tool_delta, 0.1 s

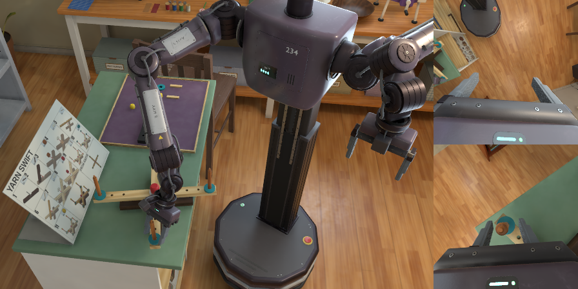R -183 1174 727, -27 89 -36, -80 0 60, 52. L 381 756 668, 0 100 0, 83 0 -56, 110. Base. Camera 2084, 1 72 69, 100 -1 0

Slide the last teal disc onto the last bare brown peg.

R516500468500500500500 L500500500500500500500 B500500500
